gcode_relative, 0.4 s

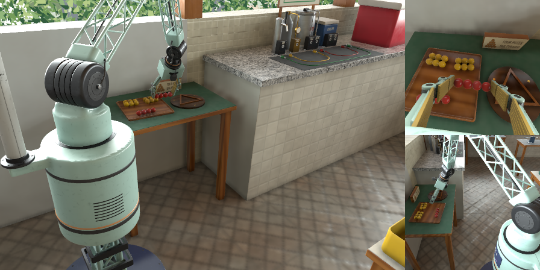R 635 -595 831, 49 -1 -87, -7 -100 -3, 114. Base. Camera -972 214 1539, 72 -49 -48, -55 -84 3

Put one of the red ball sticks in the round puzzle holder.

G91 G1 X-7.5 Y-47.2 Z4.6 A-0.2 B5.7 C1.7 S104.0
